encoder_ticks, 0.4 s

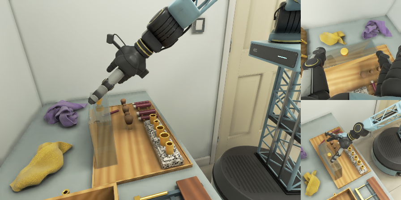R joints -62 55 -49 101 130 6 8, 867 308 221, 75 -4 -65, -5 -100 1, 150, tips 0 -87 178, 30 125 157, 0 87 179, -30 122 159. Torso joints 574. Base. Camera 697 876 417, 2 -92 -40, -100 -1 -4
1342,2673,1494,3196,3522,2120,2137,150,0,-87,178,30,125,157,0,87,179,-30,122,159,574,0,0,2048

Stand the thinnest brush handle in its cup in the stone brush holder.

1337,2678,1480,3204,3524,2142,2132,152,0,-88,177,30,125,156,0,86,178,-30,125,157,574,0,0,2048
